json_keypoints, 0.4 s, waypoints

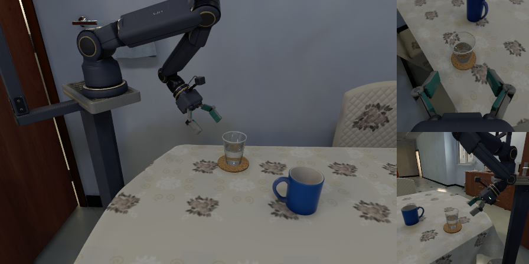R 319 236 107, 76 14 -64, 18 -98 -1, 96. Camera 900 -303 487, -68 58 -45, 65 76 -3
{"arm": {"points": [228.1, 218.9, 183.6, 308.3, 292.8, 107.3, 329.1, 179.1, 106.5]}}

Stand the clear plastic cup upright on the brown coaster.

{"arm": {"points": [223.0, 218.3, 193.6, 303.6, 291.8, 117.2, 324.0, 178.0, 116.6]}}
